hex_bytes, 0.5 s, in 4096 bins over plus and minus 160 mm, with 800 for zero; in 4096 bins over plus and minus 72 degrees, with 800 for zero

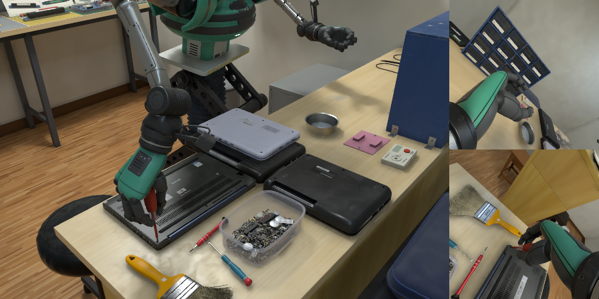R -148 495 593, 6 98 21, -66 19 -73, 10, tips 16 32 124, 23 58 126, 6 56 125, -10 44 56, -22 42 51. L 365 377 1314, -19 2 -98, -98 3 20, 42, tips 15 -18 124, 23 -75 126, 6 -75 125, -10 -40 66, -21 -39 60. Base. Camera 584, -1 51 86, 100 2 0

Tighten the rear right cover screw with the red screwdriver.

7FD7F281885E8A8B40FE78008008008008008008008008008008008008008008008008008008008008008FE800800800800800800800800800800800800800800800800800800
